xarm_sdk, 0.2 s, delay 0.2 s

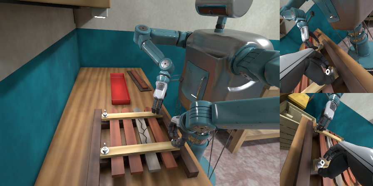R 343 60 89, 0 0 -100, 61 80 0, 36, tips 16 21 124, 21 72 125, 4 73 125. L 339 269 88, 0 0 -100, 0 100 0, 37, tips 15 -21 124, 21 -72 125, 4 -72 125. Base. Camera 614 654 520, -24 -85 -47, -97 23 8
right.set_servo_cartesian([343.0, 59.9, 89.5, 179.9, 0.2, 142.7])
right.set_gripper_position(322)
right.move_thumb(15.6, 21.1, 124.1)
right.move_index(21.1, 72.4, 125.3)
right.move_middle(4.2, 72.6, 125.2)
left.set_servo_cartesian([338.8, 268.6, 88.5, -179.8, -0.2, 179.8])
left.set_gripper_position(326)
left.move_thumb(15.0, -20.7, 124.3)
left.move_index(21.1, -72.4, 125.3)
left.move_middle(4.2, -72.5, 125.1)
base.move(0.0, 0.0, 0.0)

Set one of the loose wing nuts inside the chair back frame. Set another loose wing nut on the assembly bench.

right.set_servo_cartesian([339.2, 59.1, 88.0, 180.0, 0.1, 142.7])
right.move_thumb(15.5, 21.6, 124.0)
right.move_index(21.0, 72.2, 125.8)
right.move_middle(4.2, 73.0, 125.2)
left.set_servo_cartesian([347.3, 272.1, 87.8, -179.9, -0.1, 179.8])
left.set_gripper_position(330)
left.move_thumb(14.8, -20.8, 124.2)
left.move_index(21.0, -72.6, 125.3)
left.move_middle(4.3, -72.7, 125.2)
base.move(0.1, 0.1, 0.0)
